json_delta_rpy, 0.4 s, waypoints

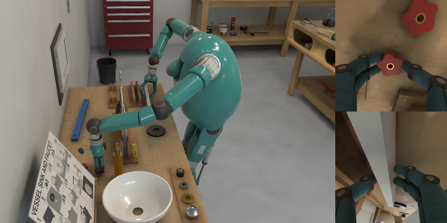R 302 -229 33, 16 51 -84, -97 -8 -23, 22, tips 0 -28 145, 12 13 147, -12 11 146. L 533 486 26, -1 1 -100, 27 -96 -1, 34, tips 0 26 145, 12 -24 146, -12 -26 146. Base. Camera 299 1714 1069, -6 -86 -51, -100 5 3

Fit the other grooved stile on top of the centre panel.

{"right": {"position": {"x": 0.4, "y": 0.2, "z": 0.4}, "grip": 0.00, "thumb": {"thumb_x": 0.0, "thumb_y": 28.9, "thumb_z": -11.1}, "index": {"index_x": 0.0, "index_y": -20.2, "index_z": -10.6}, "middle": {"middle_x": 0.0, "middle_y": -22.4, "middle_z": -10.5}}, "left": {"position": {"x": 0.0, "y": 0.1, "z": -0.1}, "grip": 0.15, "thumb": {"thumb_x": 0.0, "thumb_y": -19.1, "thumb_z": -7.0}, "index": {"index_x": 0.0, "index_y": 13.2, "index_z": -4.0}, "middle": {"middle_x": 0.0, "middle_y": 16.1, "middle_z": -5.0}}, "base": {"forward": 0.0, "left": -0.1, "turn_left": 0.0}}
